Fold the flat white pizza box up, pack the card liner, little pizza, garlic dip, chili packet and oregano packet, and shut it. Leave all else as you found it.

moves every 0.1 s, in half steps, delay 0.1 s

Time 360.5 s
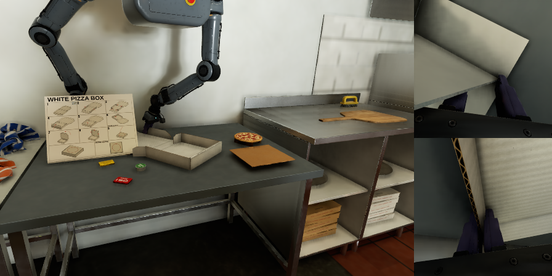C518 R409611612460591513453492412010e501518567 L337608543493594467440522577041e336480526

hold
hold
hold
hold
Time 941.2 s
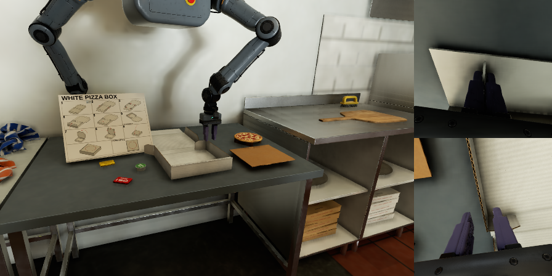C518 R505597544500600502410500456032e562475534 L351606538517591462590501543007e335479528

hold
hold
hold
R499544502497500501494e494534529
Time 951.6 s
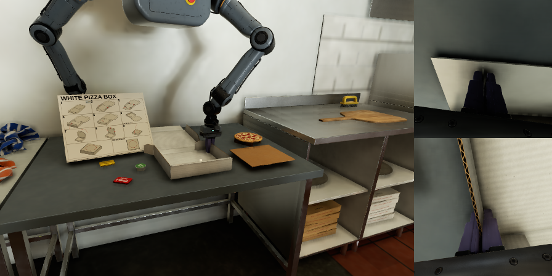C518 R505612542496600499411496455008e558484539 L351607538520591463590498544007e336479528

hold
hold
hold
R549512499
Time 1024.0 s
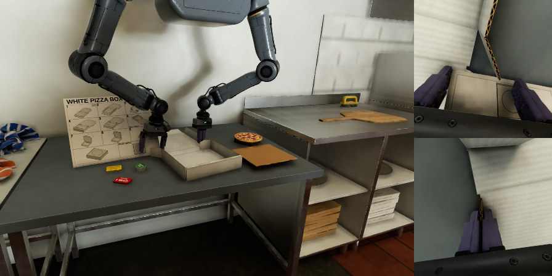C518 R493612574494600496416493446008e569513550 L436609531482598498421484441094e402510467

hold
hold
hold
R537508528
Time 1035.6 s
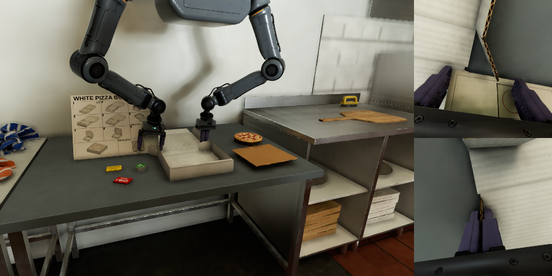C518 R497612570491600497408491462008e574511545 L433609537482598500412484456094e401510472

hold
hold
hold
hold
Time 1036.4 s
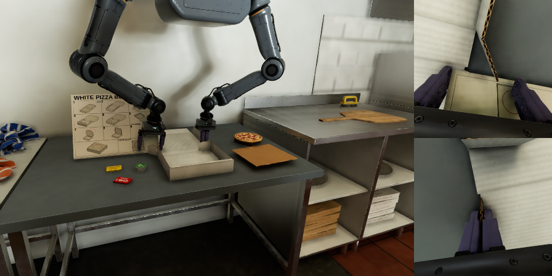C518 R497612570492600498408491462008e574511545 L432609537482598501412484456094e400510472

hold
hold
hold
hold
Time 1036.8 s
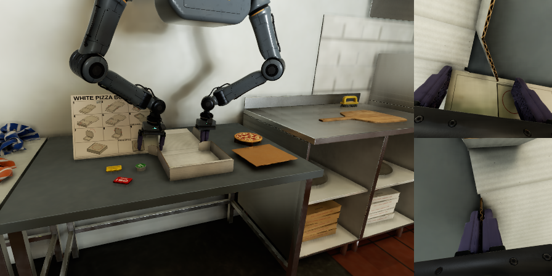C518 R497612570491600497408491462008e574511545 L433609537482598501412484456094e400510472

hold
hold
hold
hold
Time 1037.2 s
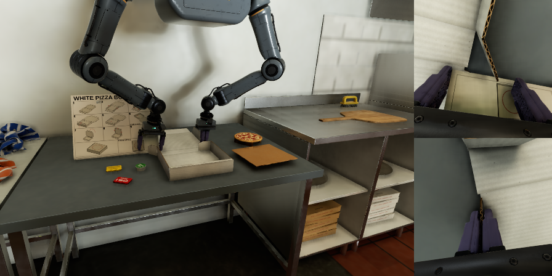C518 R497612570491600497408491462008e574511545 L432609537482598500412484456094e401510472

hold
hold
hold
hold
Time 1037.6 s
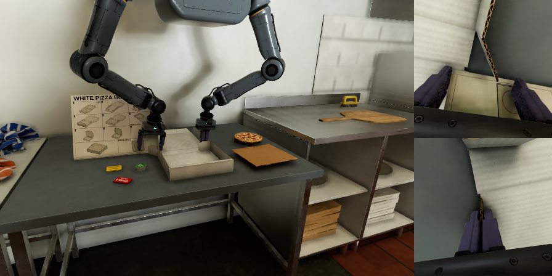C518 R497612570492600497408491462008e574511545 L432609537482598500412484456094e401510472

hold
hold
hold
hold
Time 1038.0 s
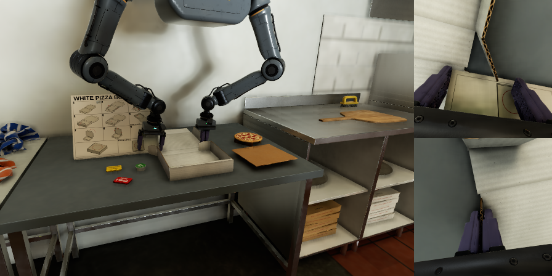C518 R497612570492600497408491462008e574511545 L432609537482598500412484456094e401510472

hold
hold
hold
hold
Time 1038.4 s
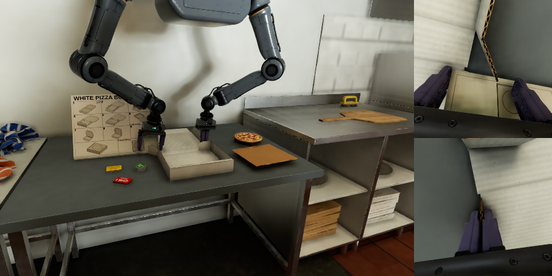C518 R497612570491600497408491462008e574511545 L432609537482598501412484456094e400510472

hold
hold
hold
hold
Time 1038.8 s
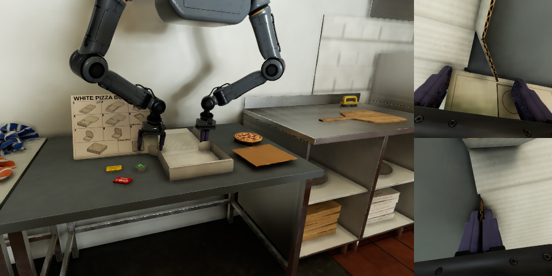C518 R497612570491600497408491462008e574511545 L432609537482598500412484456094e400510472

hold
hold
hold
hold
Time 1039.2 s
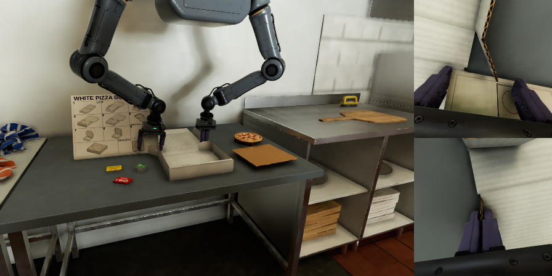C518 R497612570492600497408491462008e574511545 L432609537482598501412484456094e400510472

R548510525
hold
hold
hold
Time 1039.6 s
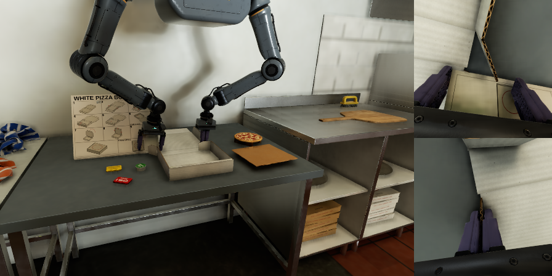C518 R497612570491600497408491462008e574511545 L432609537482598500412484456094e401510472

hold
hold
hold
hold
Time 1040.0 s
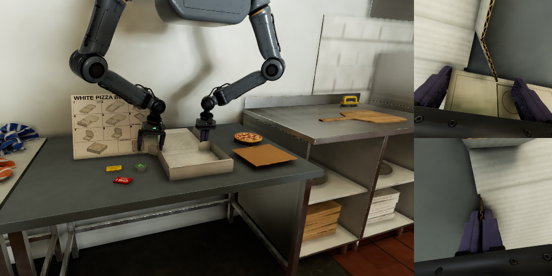C518 R497612570492600497408491462008e574511545 L432609537482598500412484456094e400510472

hold
hold
hold
hold
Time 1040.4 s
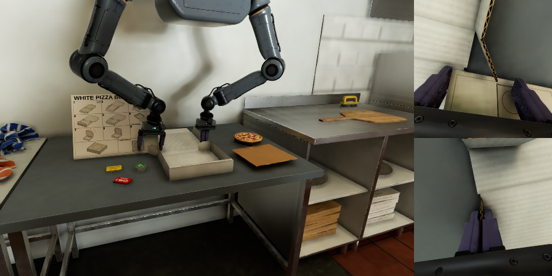C518 R497612570492600497408491462008e574511545 L432609537482598500412484456094e400510472

hold
hold
hold
hold
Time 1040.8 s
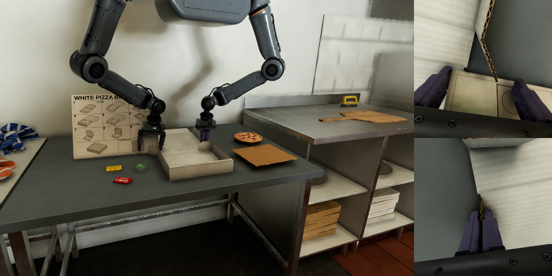C518 R497612570492600497408491462008e574511545 L432609537482598500412484456094e401510472

hold
hold
hold
R550508525
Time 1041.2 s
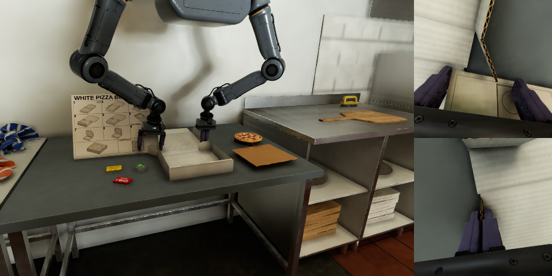C518 R497612570492600498408491462008e574511545 L432609537482598501412484456094e400510472

L446508473
hold
hold
hold
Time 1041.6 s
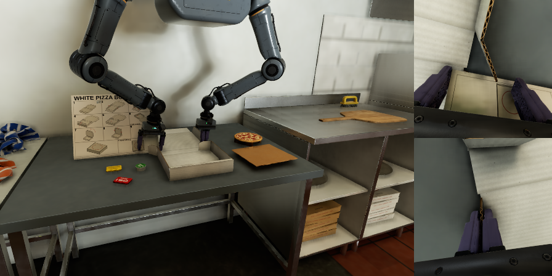C518 R497612570491600497408491462008e574511545 L432609537482598501412484456094e400510472

hold
hold
hold
hold
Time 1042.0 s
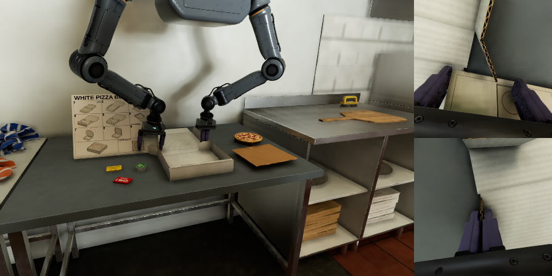C518 R497612570491600497408491462008e574511545 L432609537482598501412484456094e400509472

hold
hold
hold
hold
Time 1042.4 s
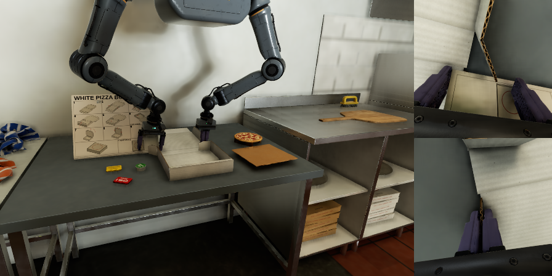C518 R497612570491600498408491462008e574511545 L432609537482598500412484456094e400510472

hold
hold
hold
hold
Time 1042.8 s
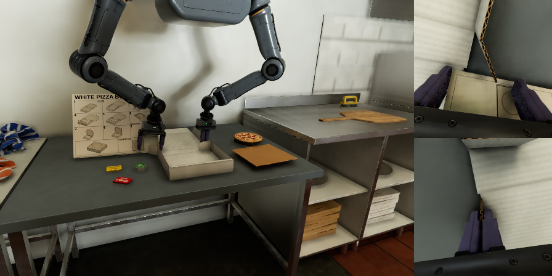C518 R497612570492600498408491462008e574511545 L432609537482598501412484456094e400509472

hold
hold
hold
hold
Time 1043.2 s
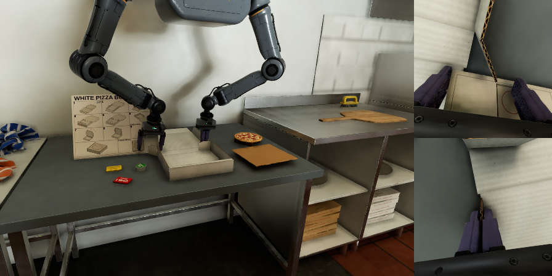C518 R497612570492600498408491462008e574511545 L432609537482598501412484456094e400510472

hold
hold
hold
hold
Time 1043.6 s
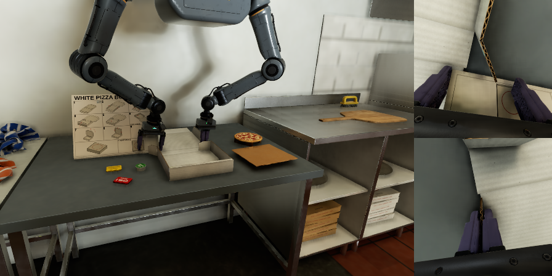C518 R497612570492600497408491462008e574511545 L432609537482598501412484456094e400509472

R548510525
hold
L446508475
hold
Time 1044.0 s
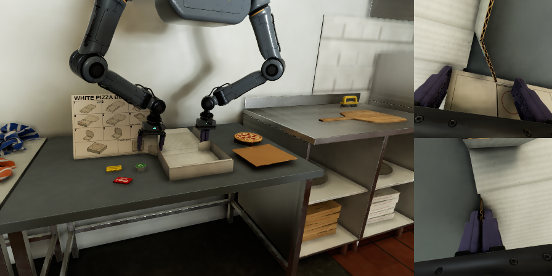C518 R497612570492600497408491462008e574511545 L432609537482598500412484456094e400510472

hold
hold
hold
hold
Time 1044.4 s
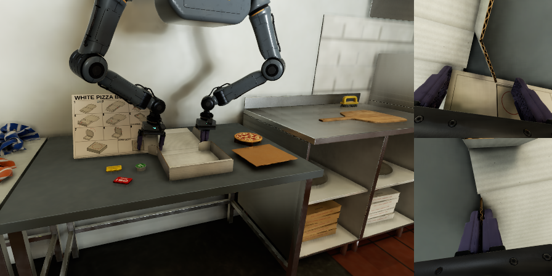C518 R497612570492600497408491462008e574511545 L432609537482598500412484456094e400510472

hold
hold
hold
hold
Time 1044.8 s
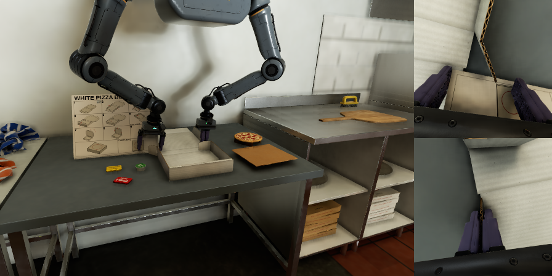C518 R497612570491600497408491462008e574511545 L432609537481598500412484456094e400510472

hold
hold
hold
R548510525507500481500
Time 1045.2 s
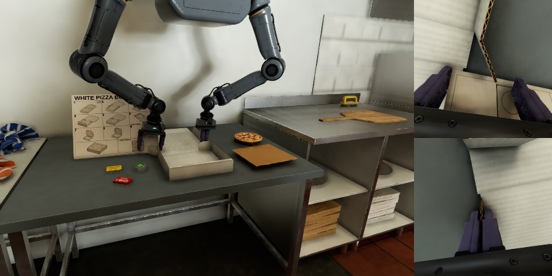C518 R497612570492600497408491462008e574511545 L432609537481598500412484456094e400510472

hold
hold
hold
hold
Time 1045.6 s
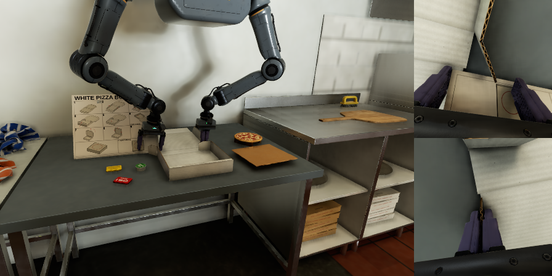C518 R497612570492600497408491463008e574511545 L432609537481598500412483456094e401510472

hold
hold
hold
hold
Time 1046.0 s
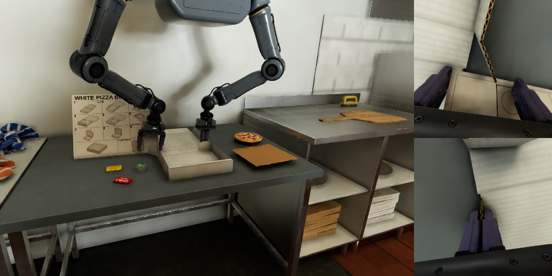C518 R497612570492600497408491463008e574511545 L432609537481598500412483456094e401510472

hold
hold
hold
hold
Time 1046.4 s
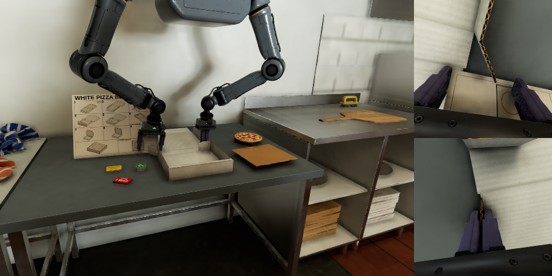C518 R497612570492600498408492463008e574511545 L432609537481598500412483456094e400510472

hold
hold
hold
hold
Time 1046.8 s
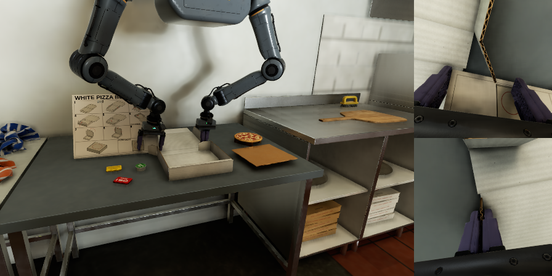C518 R497612570492600497408491463008e574511545 L432609537481598500412483456094e400510472

hold
hold
hold
hold
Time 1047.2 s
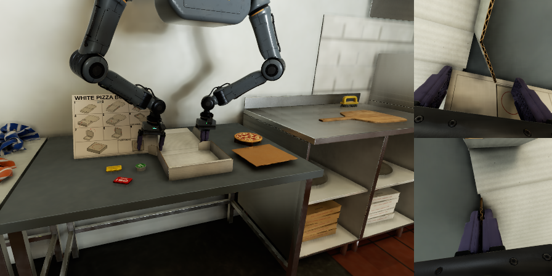C518 R497612570492600497408491463008e574511545 L432609537481598500412483456094e401510472

hold
hold
hold
hold
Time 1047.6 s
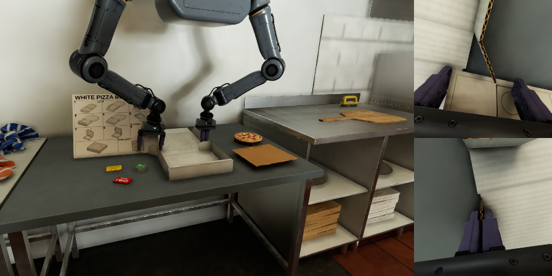C518 R497612570492600497408491463008e574511545 L432609537481598500412483456094e400510472

hold
hold
hold
hold
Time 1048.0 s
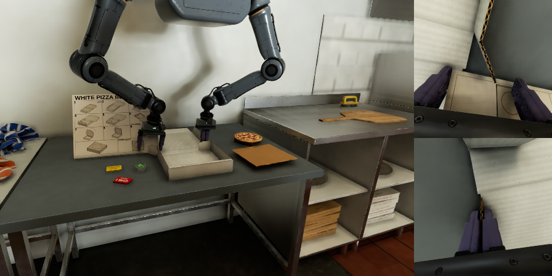C518 R497612570492600497408491463008e573511544 L432609537481598500412483456094e400510472

hold
hold
hold
hold
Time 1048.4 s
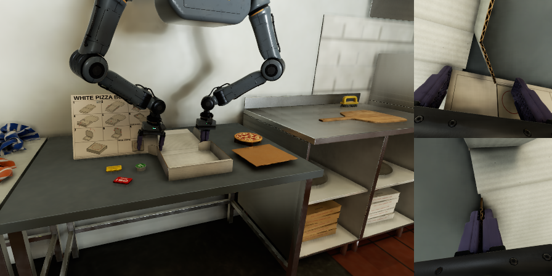C518 R497612570492600496408491463008e573511544 L432609537481598500412483456094e401510472

hold
hold
hold
L447510476
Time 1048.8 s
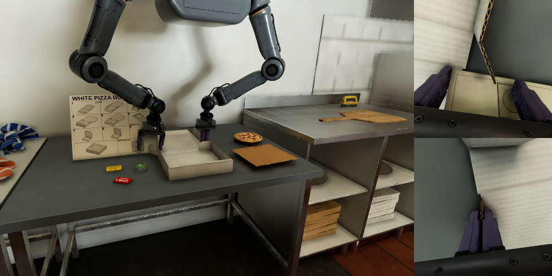C518 R497612570492600498408492463008e574511545 L432609537482598500412484456094e400509472

R550510525e509496524 L446508475
hold
R551510528 L446508475
L445510472
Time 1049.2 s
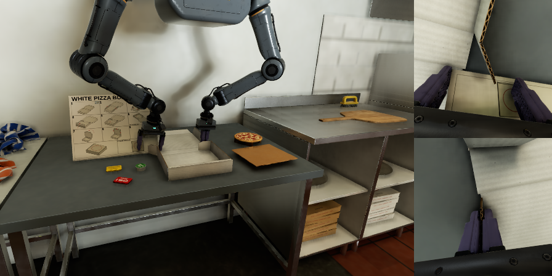C518 R497612570492600497408491463008e574511546 L432609537481598500412483456094e401510472

R551510528
R551512528 L443508471
L443508471
R553512529
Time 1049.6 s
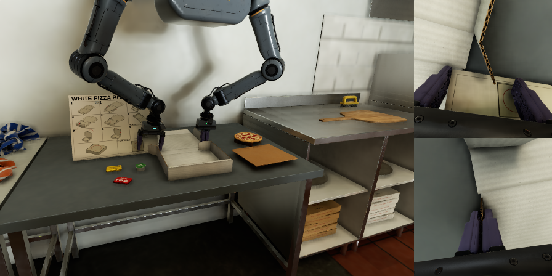C518 R497612570491600496408491463008e574511546 L432609537481598500412484456094e400509472

R555510530
hold
hold
hold
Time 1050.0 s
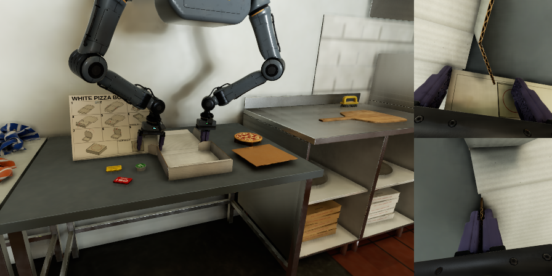C518 R497612570491600496408491463008e574511546 L432609537482598501412484456094e400509471

hold
hold
hold
hold
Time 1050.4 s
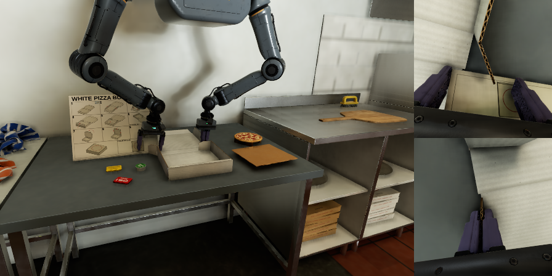C518 R497612570491600496408491463008e574511546 L432609537482598501412484456094e400509472

R551512528
hold
hold
hold
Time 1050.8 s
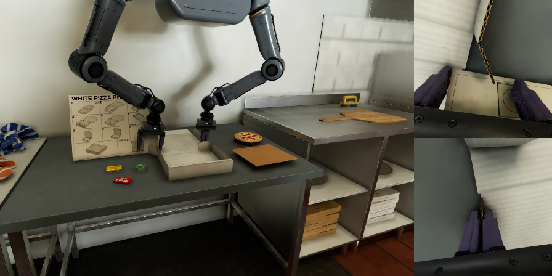C518 R497612570492600497408491463008e574511546 L432609537482598501412484456094e400509471

hold
hold
hold
hold
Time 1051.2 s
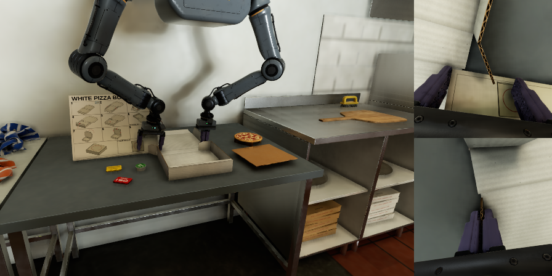C518 R497612570491600496408491463008e574511546 L432609537482598501412484456094e400509471

hold
hold
hold
hold
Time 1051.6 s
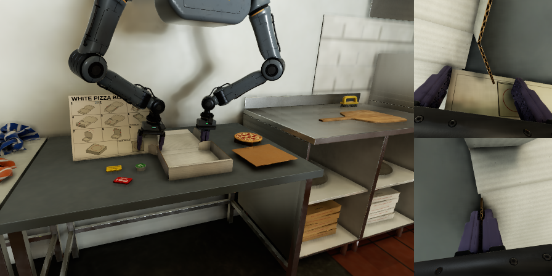C518 R497612570491600496408491463008e574511546 L432609537482598501412484456094e400509471

hold
hold
hold
hold
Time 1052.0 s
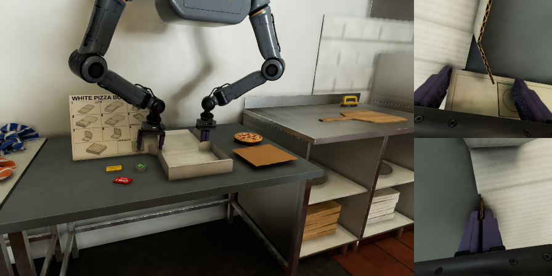C518 R497612570492600497408491463008e574511546 L432609537482598501412484456094e400509471

hold
hold
hold
hold
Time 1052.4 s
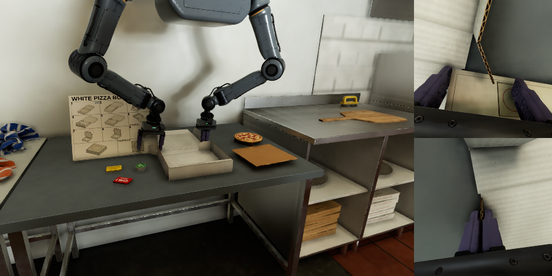C518 R497612570491600496408491463008e574511546 L432609537482598501412484456094e400509471

hold
hold
hold
hold
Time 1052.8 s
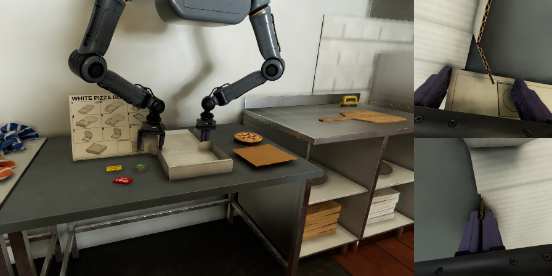C518 R497612570492600497408491463008e574511546 L432609537482598501412485456094e400509471

hold
hold
hold
hold
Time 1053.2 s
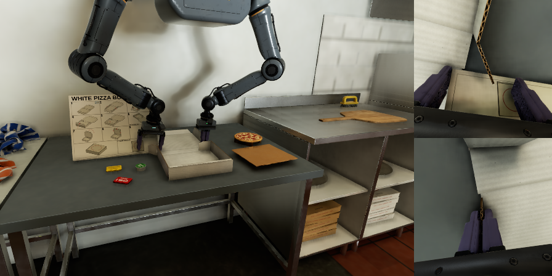C518 R497612570492600497408491463008e574511546 L432609537482598501412484456094e400509471

hold
hold
hold
hold
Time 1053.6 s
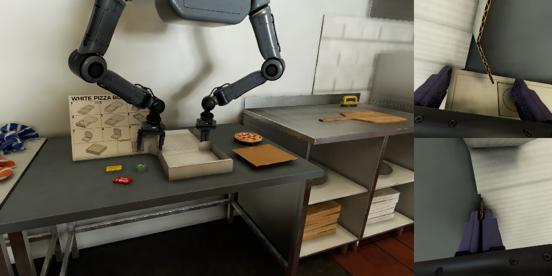C518 R497612570492600497408491463008e574511546 L432609537482598501412485456094e400509471

hold
hold
L442512473488498521500
hold
hold
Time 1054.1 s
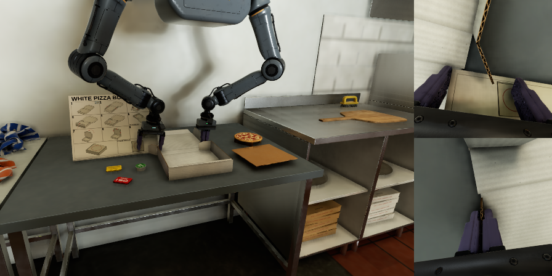C518 R497612570492600497408491463008e574511546 L432609537482598501412485456094e400509471

hold
hold
hold
hold
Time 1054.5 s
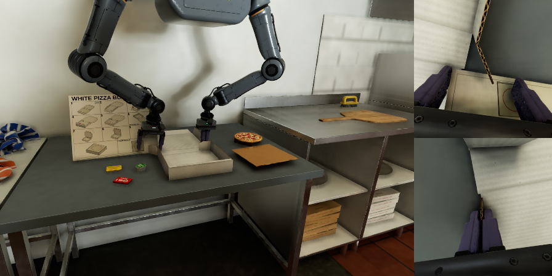C518 R498612570492600497408491463008e574511546 L432609537482598501411485456094e400509471

L441512470
hold
hold
hold
hold
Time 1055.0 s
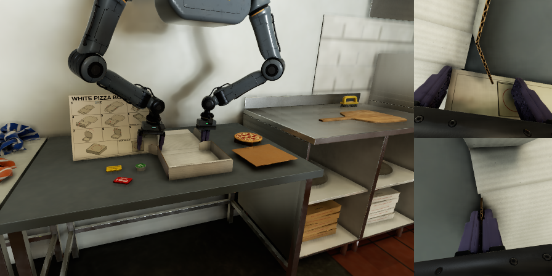C518 R498612570492600497408491463008e574511546 L432609537482598502411485456094e400509471

hold
hold
hold
hold
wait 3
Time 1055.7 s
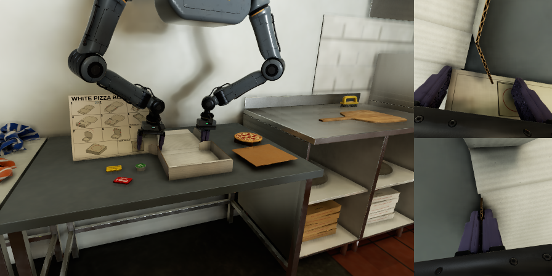C518 R498612570492600497408491463008e574511546 L432609537482598501411485456094e400509471

hold
hold
hold
hold
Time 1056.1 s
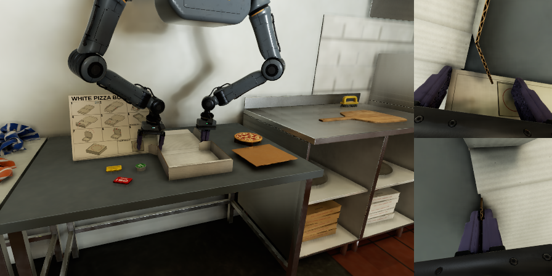C518 R498612570492600497408491463008e574511546 L432609537482598501411485456094e400509471

hold
hold
R550512525
R550512525
R550512525 L441512470
